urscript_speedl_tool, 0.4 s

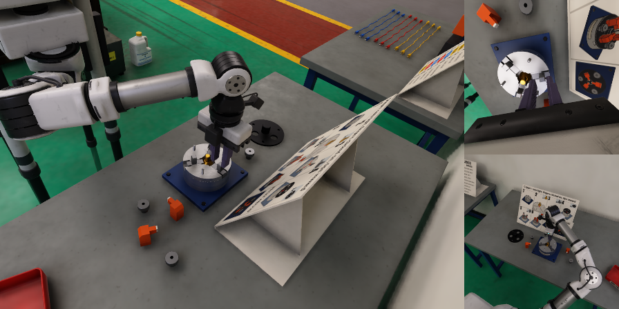R 33 516 497, 0 100 0, 79 0 -62, 20. Base. Camera 1467, 8 71 70, 99 -12 0

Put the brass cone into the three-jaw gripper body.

speedl(in_tool([0.004, -0.017, 0.041, 0.00, 0.00, 0.09]), a=5)
rq_move(208)
set_base([0.000, 0.000, 0.000])
